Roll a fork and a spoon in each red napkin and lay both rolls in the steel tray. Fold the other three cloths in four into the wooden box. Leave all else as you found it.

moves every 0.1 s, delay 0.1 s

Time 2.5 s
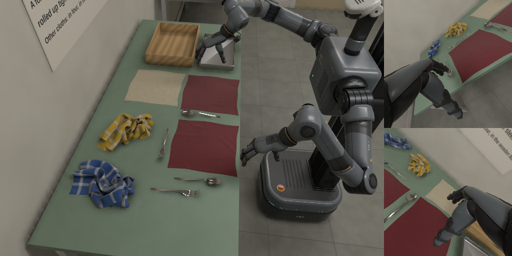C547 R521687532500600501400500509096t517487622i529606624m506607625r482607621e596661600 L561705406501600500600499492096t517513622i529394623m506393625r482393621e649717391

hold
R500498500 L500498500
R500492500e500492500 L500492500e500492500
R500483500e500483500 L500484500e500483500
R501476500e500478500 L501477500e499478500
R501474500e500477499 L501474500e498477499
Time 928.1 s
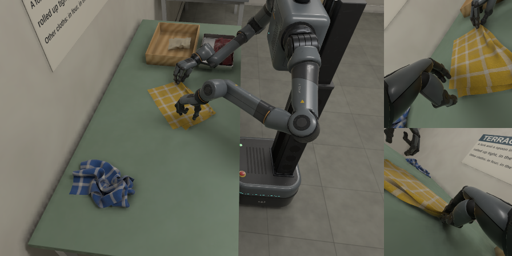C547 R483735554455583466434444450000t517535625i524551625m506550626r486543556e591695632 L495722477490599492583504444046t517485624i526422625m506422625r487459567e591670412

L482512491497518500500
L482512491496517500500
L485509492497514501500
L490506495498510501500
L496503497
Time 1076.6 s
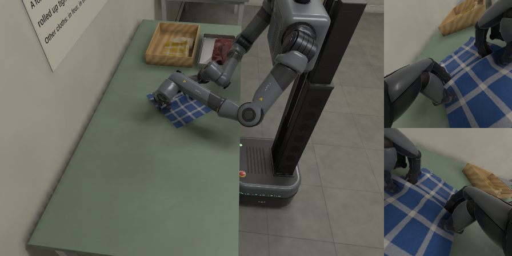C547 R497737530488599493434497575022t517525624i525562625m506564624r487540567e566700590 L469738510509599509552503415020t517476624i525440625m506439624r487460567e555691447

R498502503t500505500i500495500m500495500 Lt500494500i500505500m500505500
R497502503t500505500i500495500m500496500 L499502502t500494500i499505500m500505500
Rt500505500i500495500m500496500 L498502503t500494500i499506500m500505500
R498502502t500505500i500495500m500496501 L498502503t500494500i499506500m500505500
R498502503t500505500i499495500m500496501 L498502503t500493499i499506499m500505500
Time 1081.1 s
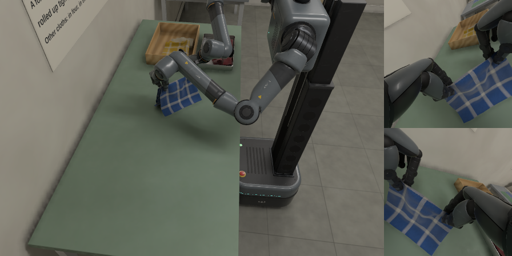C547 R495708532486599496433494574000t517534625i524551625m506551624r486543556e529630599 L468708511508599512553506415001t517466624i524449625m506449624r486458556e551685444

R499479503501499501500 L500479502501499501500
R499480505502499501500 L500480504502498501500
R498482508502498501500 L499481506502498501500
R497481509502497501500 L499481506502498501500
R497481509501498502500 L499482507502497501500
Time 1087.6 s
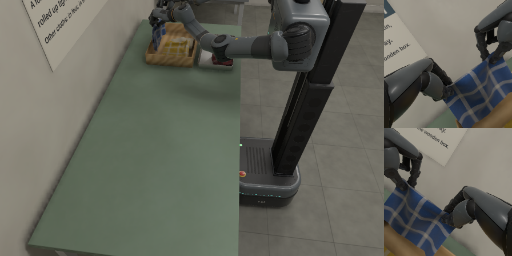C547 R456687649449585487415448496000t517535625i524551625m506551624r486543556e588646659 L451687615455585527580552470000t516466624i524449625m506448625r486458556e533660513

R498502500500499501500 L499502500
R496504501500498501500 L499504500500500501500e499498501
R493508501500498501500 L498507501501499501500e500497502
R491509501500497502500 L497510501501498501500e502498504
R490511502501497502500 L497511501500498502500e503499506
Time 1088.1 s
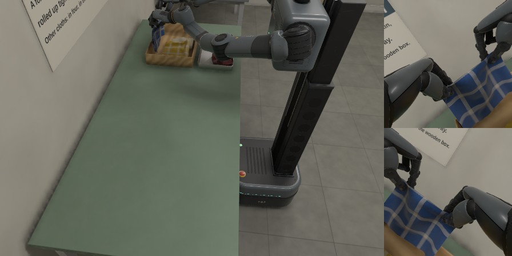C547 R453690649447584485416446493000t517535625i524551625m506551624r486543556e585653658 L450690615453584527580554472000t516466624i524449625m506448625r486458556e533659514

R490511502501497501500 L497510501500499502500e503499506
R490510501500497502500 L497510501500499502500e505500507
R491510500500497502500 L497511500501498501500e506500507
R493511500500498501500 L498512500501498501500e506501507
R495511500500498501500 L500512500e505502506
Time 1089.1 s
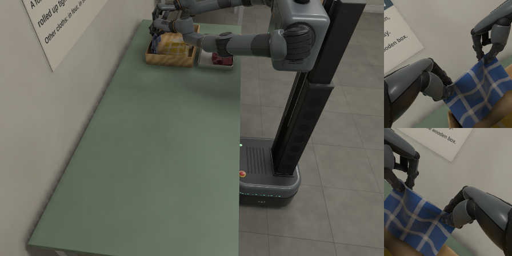C547 R450701649447583482418444487000t517535625i524551625m506551624r486543556e581665652 L450702615450583526579556475000t516466624i524449625m506448625r486458556e536660518

R514503499500502498500 L510503499500501498500e493499491
R514503499500502499500 L509503499500501498500e494498492
R514503499500502499500 L509503499e494496492
R514503499500502498500 L510503499499501498500e494496493
R514503499500502498500 L509504498e495496493
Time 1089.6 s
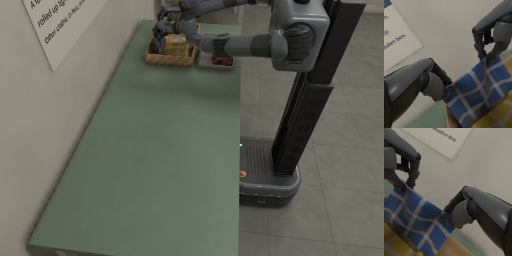C547 R457703649448584484416447491000t517535625i524551625m506551624r486543556e588662656 L455704615452584526580554474000t516466624i524449625m506448625r486458556e533658514

R511502498500502499500 L507503499e497496495
R508502499 L505502499500501499500e496496497
R504501499 L503501500e498497498
L501500500e499498500
hold
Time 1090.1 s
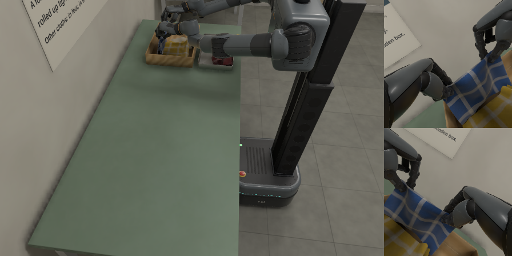C547 R461704648449585485415447492000t517535625i524551625m506551624r486543556e592662656 L458705615454585526581552473000t516466624i524449625m506448625r486458556e531657512

hold
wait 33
R503502500500501499500 L502502500500499499500
R506504500500502498500 L505504499500499498500e498497501
R509506499500502497500 L509507499499499497500e497493501
R511508498500502496500 L510508499499499496500
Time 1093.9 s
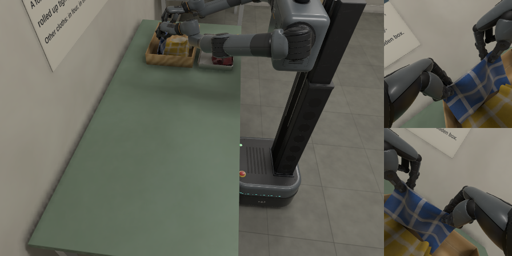C547 R463705648450586486414449494000t517535625i524551625m506551624r486543556e593660657 L459706614455586526582551473000t516466624i524449625m506448625r486458556e531655512

R512509498500502495500 L511509499499499496500
R512508499500502495500 L511510498499498496500
R512508499500502496500 L511510499499498496500
R512509498500502496500 L512510499498499496500e500497500
R512509498500502496500 L512510499498499496500e499492501
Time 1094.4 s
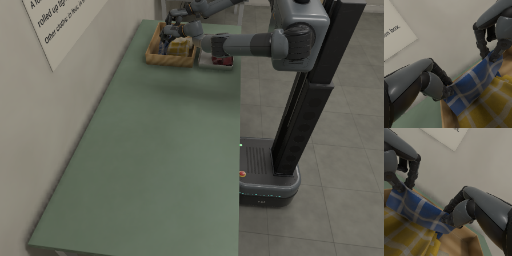C547 R469710648457589488410456497000t517535625i524551625m506551624r486543556e596654659 L465712614461589523586544475001t516466624i524449625m506448625r486458556e531656512

R512509498500502495500 L510509499499498496500e500494502
R512509498500502495500 L511509499499499495500
R511508499500502496500 L511510498499499495500
R511509498500501496500 L511510498499499496500
R511509498500500496500 L511511499499499497500
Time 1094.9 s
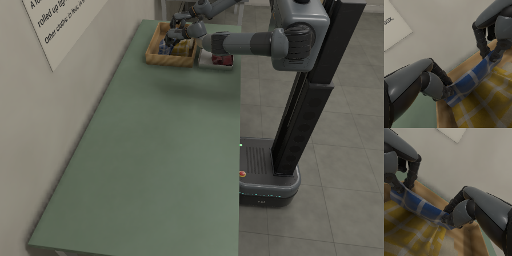C547 R475715647463592489407463501000t517535625i524551625m506551624r486543556e597649660 L471717613468592520590537475001t516466624i524449625m506448625r486458556e531655512

R511508498500500497500 L511511499499499497500
R512509499500501497500 L511510499499500497500
R512509499500501497500 L510510499499500497500
R511509498500500497500 L510510498499499497500
R510508498500500496500 L511511499499499497500
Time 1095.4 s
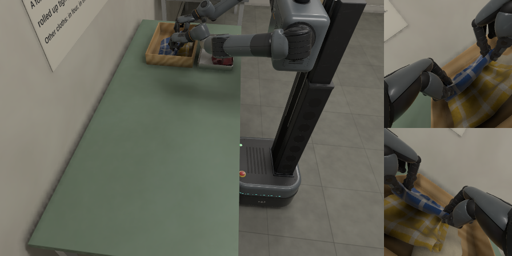C547 R482720646469595490405469502000t517535625i524551625m506551624r486543556e600645661 L477723612473595518592531476001t516466624i524449625m506448625r486458556e532658512

R511508499500501496500 L511510499499499497500
R509507499 L508508499500500497500
R507506499500500498500 L506506499500500498500
hold
R501500500 L502501500
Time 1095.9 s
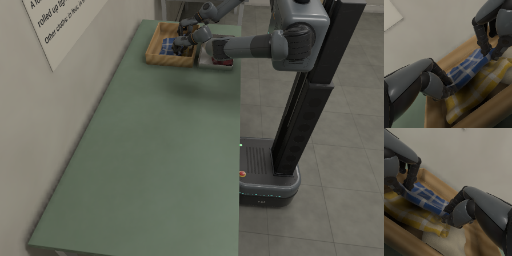C547 R487724646474596490403474502000t517535625i524551625m506551624r486543556e600643661 L482728612477596517594526476001t516466624i524449625m506448625r486458556e532660512

hold
hold
L500499500
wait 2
L500499500
Le499496501
hold
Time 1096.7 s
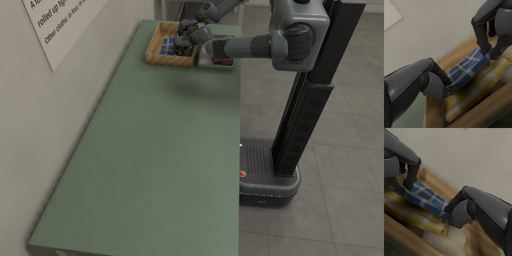C547 R487724646474596490403474502000t517535625i524551625m506551624r486543556e600643661 L482728612477596517594526477001t516466624i524449625m506448625r486458556e532660512

hold
L500500499
R501500500t501518494i499491497m500495497r500500501 Lt502484495i499508497m500506497r500500501
R502500500t500506497i500503499m500505499r500499504 L502500499t501495498i500495501m500496499r500501505
R504500499t500493499i501515500m500516500r500497507 L504500499t501507499i501485500m500485500r500502508
R506500499t500487499i502519500m500517500r500499506 L506499499t501512500i502482500m500483500r500500507
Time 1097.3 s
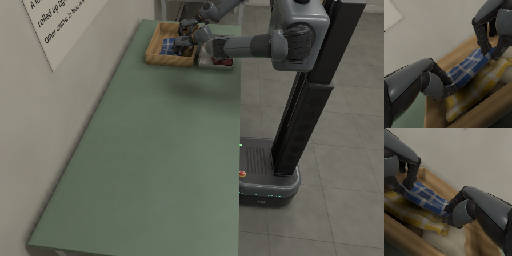C547 R488724646474596490403474502002t517536624i524554625m506555624r487542559e601643661 L483728612477596517594526477002t516465623i524446626m506446624r487458559e532659512

R506498499500500501500t500486500i502517499m500514500r500500506 L506498499t500514501i501485500m500485501r500501505
R506497499i501507499m500507500r500500504 L505496499500500501500t500507500i501492499m500493500r500501503
R505496499500500501500t500498500 L504495499
R504494499 L504494499
R503494499 L503494498
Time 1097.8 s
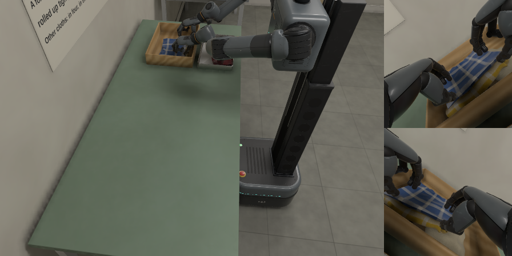C547 R491723645473596490404473502032t517522623i526571624m506571624r487540566e604643661 L485726611476596517593527476032t517477623i526429624m506429624r487460566e531658511

R503494499 L503494499
R503495500 L503494499
R502494500 L503493499
R502494499 L502493498
R502494499 L502493498
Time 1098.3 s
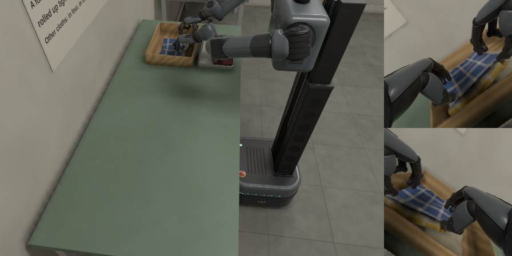C547 R492720645473596490404473503032t517523623i526571624m506572624r487540567e606640661 L487723611476596517593527477032t517477623i526429624m506429624r487460566e530657509

R502493500 L501493499
R502493500 L501493499501500500500
R501493500 L501493499
R501493500 L500493498e497493498
R501493500499500500500 L500492499
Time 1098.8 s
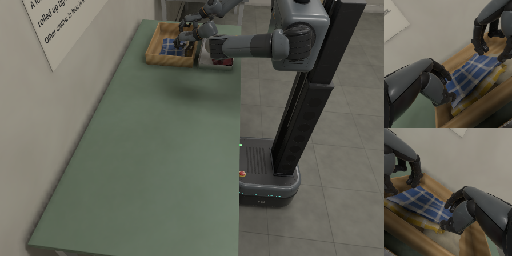C547 R493716645473596490404473502032t517523623i526571624m506572624r487540567e607636661 L487719610476596518593527477032t517477623i526429624m506429624r487460566e528655507

R500493500 L500492499
R500493500 L500492499
R500492500 L500493498
R500493499 L500493498
R500493499 L499492498
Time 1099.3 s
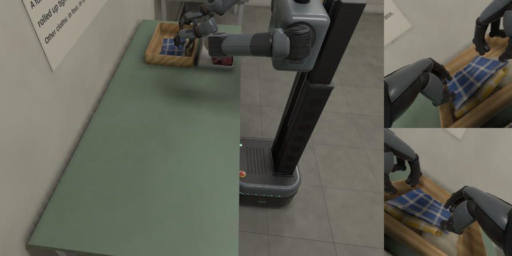C547 R493712645473596489404473503032t517523623i526571624m506572624r487540567e607633661 L487715609476596518593527477032t517477623i526429624m506429624r487460566e527653506

R500493500 L500492499501501500500
R500493500 L500492499
R500493500499500500500 L499493499
R501495500 L500495499
R500497500 L500497499
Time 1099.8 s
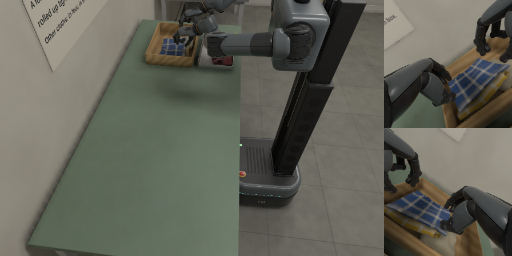C547 R493709645473596488404473503032t517523623i526571624m506572624r487540567e607631661 L487711609477595519593528476032t517477623i526429624m506429624r487460566e526651505

R500499500
hold
hold
hold
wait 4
Re505505500
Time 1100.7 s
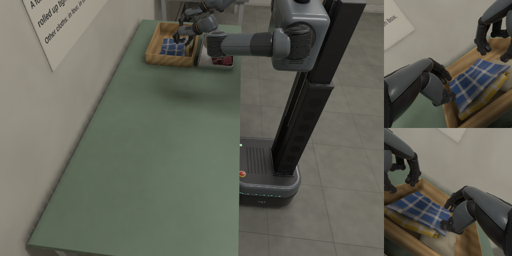C547 R493708645473595488404473503032t517523623i526571624m506572624r487540567e608630661 L487710609477595519593528476032t517477623i526429624m506429624r487460566e526651504

hold
R503502500e507510500
Re508511501 Le500496501
Re508511501
Re506513500
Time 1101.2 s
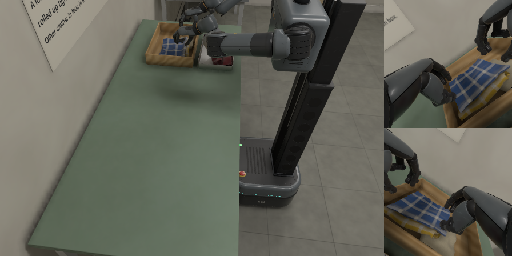C547 R493708645473595488404473503032t517523623i526571624m506572624r487540567e610634661 L487710609477595519593528476032t517477623i526429624m506429624r487460566e526651504

Re508518500
Re509523499
Re509526498
R501498500t500494500i500505500m500505500e510524497 L501498499t500505500i500495500m500495500
R502493500501500499500t500489500i501511500m500510500e505506499 L501491496t500511500i501490500m500490500
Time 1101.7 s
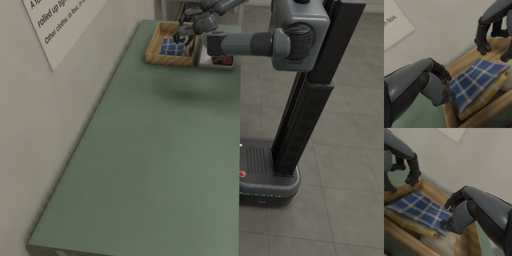C547 R493708645473595488404473503032t517523623i526571624m506572624r487540567e615644661 L487710609477595519593528476033t517478623i526429624m506429624r487460566e526651504

R503486499501500498500t500484500i501515500m500515500e501487501 L501483491500500499500t500515500i501486500m500485500
R504478497500500497500t500486500i501513500m500513500 L501475486500501498500t500514500i501486500m500486500
R505473496500500497500 L501470483500501498500i501491500
R505473495500500496500 L502469482500501498500e492483479
R506476495500500496500 L503473480500501498500t500502500e493484476
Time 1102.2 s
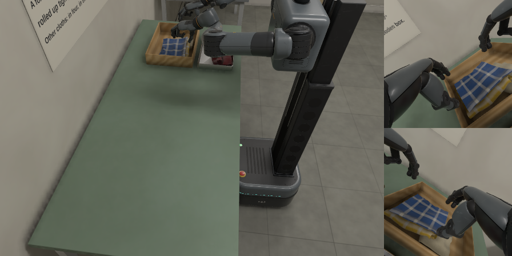C547 R495697644477597488403478503068t517504623i527589624m506589624r487540567e617634660 L488697601479596519594525475069t517496623i527410625m506410624r487460566e522644495

R508481494501500496500 L504479476e494488472
R510485493501500496500 L504485471499500498500e495490471
R511486492501500497500 L504488468499501498500e496490469
R511486491501500497500e510503499 L505489466499501498500
R511487491501500496500 L506490466499501498500
